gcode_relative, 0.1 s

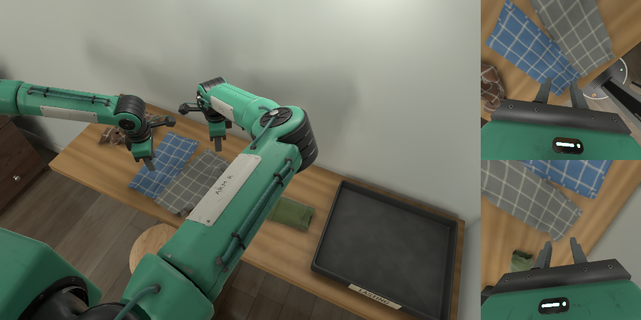R 702 -117 116, 0 0 -100, 90 43 0, 38. L 569 49 116, 2 -5 -100, -90 -44 1, 39. Base. Camera 85 -393 927, 57 18 -80, 31 -95 0

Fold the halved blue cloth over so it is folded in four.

T1 G91 G1 X4.7 Y7.2 Z0.6 A1.0 B-0.2 C-3.6 S37.7
T2 G91 G1 X15.7 Y10.3 Z0.9 A-0.2 B-0.1 C-3.5 S38.5
